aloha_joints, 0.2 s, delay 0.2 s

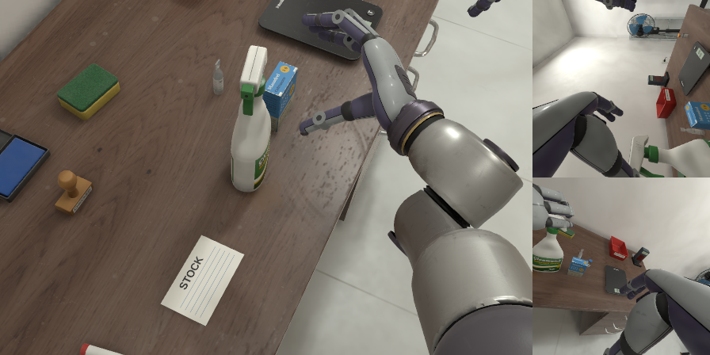R joints -5 18 97 -37 33 25, 577 -302 302, 0 0 -100, 100 0 0, 106, tips 16 -12 136, 28 115 137, 6 116 138, -18 116 134. L joints -27 47 104 -148 57 97, 672 -38 284, 76 41 -51, -64 63 -45, 106, tips 17 13 135, 28 -115 137, 6 -116 138, -18 -116 134. Camera 321 328 843, 40 -34 -85, -58 -81 5
[-0.477, 0.829, 1.824, -2.576, 1.001, 1.698, 1.00, 0.017, 0.013, 0.135, 0.028, -0.115, 0.137, 0.006, -0.116, 0.138, -0.018, -0.116, 0.134, -0.096, 0.316, 1.695, -0.649, 0.578, 0.429, 1.00, 0.016, -0.012, 0.136, 0.028, 0.115, 0.137, 0.006, 0.116, 0.138, -0.018, 0.116, 0.134]

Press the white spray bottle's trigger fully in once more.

[-0.489, 0.821, 1.833, -2.560, 1.005, 1.690, 1.00, 0.018, 0.013, 0.136, 0.028, -0.115, 0.137, 0.005, -0.116, 0.137, -0.017, -0.116, 0.134, -0.095, 0.316, 1.696, -0.650, 0.576, 0.430, 1.00, 0.016, -0.012, 0.136, 0.028, 0.115, 0.137, 0.006, 0.116, 0.138, -0.018, 0.116, 0.134]
